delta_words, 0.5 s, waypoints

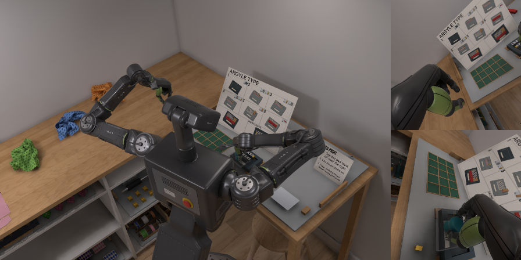R 58 1361 1288, 1 100 4, -15 -4 99, 12, tips 15 28 124, 16 64 125, 7 45 63, -10 43 56, -22 41 51. L -259 1122 1444, 1 100 0, -79 1 -62, 5, tips 15 -32 124, 16 -62 126, 6 -43 74, -10 -40 66, -21 -39 60. Base. Camera 1438, -7 67 73, 99 11 0

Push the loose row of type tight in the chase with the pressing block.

R right 11 away 8 tipaway 0 close 12t502520494i503481493m500500500r500500500l501498502 L away 1 open 1t500499500i500500500m500500500r500500499l501500499 B500500500
